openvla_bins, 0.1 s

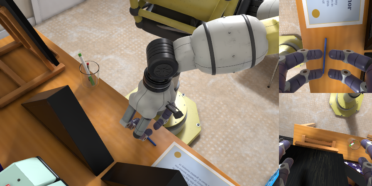R -332 -425 1150, -8 66 75, 86 42 -28, 202, tips 29 -117 235, 29 116 235, -29 116 235, -29 -116 235. L 25 118 1111, -11 63 77, -71 49 -50, 14, tips 29 20 210, 29 -20 210, -29 -20 210, -29 19 210. Camera 977, 8 -66 -75

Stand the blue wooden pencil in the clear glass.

128 128 128 128 128 128 255 128 128 128 128 128 128 128 128 128 128 128 128 129 133 132 127 129 128 17 128 128 128 128 128 128 128 128 128 128 128 128
